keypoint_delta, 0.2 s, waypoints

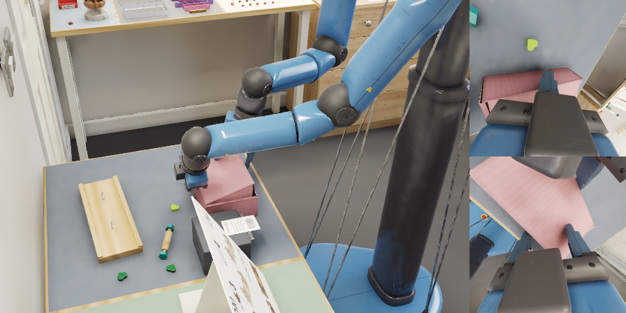R -6 822 1161, -27 96 -8, -96 -25 15, 71. L -113 855 1096, -14 87 48, -25 -50 83, 0. Base. Camera 914, 0 57 82, 100 0 0

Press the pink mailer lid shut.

R482504494534494512538521510 L500488478496489519507511482 B501501500
